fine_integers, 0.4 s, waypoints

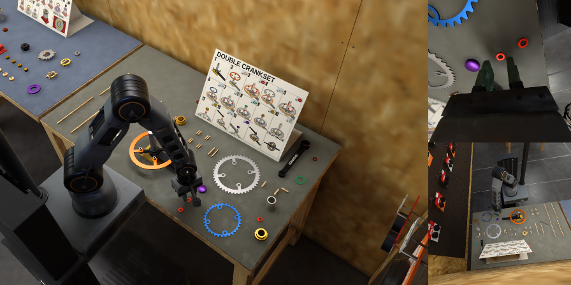R 288 -205 42, 0 0 -100, -93 38 0, 28. Base. Camera -281 -723 1273, 51 36 -78, 58 -82 0
28784,-20472,4178,-17505,26036,23,2768,0,0,0

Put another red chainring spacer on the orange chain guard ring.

28296,-20834,936,-17491,26079,-17,2768,6,0,-2
